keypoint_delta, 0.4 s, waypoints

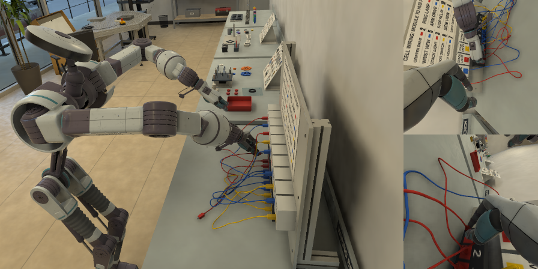R 216 901 1351, 64 77 -4, 14 -6 99, 1, tips 21 42 153, 24 71 155, 9 56 79. L 64 751 1558, 54 77 35, -60 5 80, 9, tips 21 -37 153, 23 -79 155, 9 -54 93. Base. Camera 1830, -3 50 86, 100 6 0

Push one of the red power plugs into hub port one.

R512517497503499505502499496t503522492i503479491m500500500 L500500500497500503502500496t499500500i500499501m500500499 B500500500
